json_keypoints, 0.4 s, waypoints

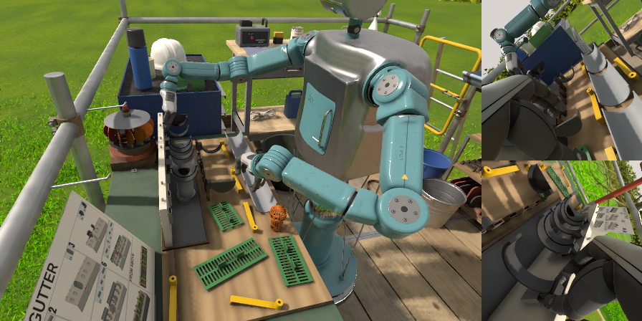R 635 -254 920, 30 -2 -95, 1 100 -1, 10, tips 15 29 124, 15 63 126, 7 44 63. L 400 117 903, 6 -25 -97, -23 94 -26, 63, tips 15 -7 125, 21 -86 125, 4 -86 125. Base. Camera 616 786 1456, -22 -79 -57, -97 25 4
{"right": {"points": [599.0, -252.2, 1034.7, 634.8, -269.1, 920.5, 635.1, -239.4, 920.0], "thumb": [15.2, 28.8, 124.3], "index": [15.4, 62.7, 125.5], "middle": [6.6, 44.4, 63.4]}, "left": {"points": [393.0, 147.2, 1019.1, 390.7, 156.4, 892.4, 409.5, 78.0, 913.9], "thumb": [14.8, -7.4, 124.6], "index": [21.1, -85.8, 125.5], "middle": [3.8, -85.9, 125.5]}, "base": [0.0, 0.0, 0.000]}

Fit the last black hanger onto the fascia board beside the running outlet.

{"right": {"points": [579.7, -249.9, 1058.9, 615.5, -270.4, 944.7, 615.9, -233.5, 944.2], "thumb": [15.1, 24.1, 124.3], "index": [15.4, 69.7, 125.5], "middle": [6.6, 43.4, 68.4]}, "left": {"points": [393.0, 147.1, 1019.9, 390.6, 156.5, 893.2, 409.6, 77.8, 914.7], "thumb": [14.9, -7.1, 124.6], "index": [21.1, -86.2, 125.5], "middle": [3.9, -86.4, 125.5]}, "base": [-0.5, -0.3, 0.000]}
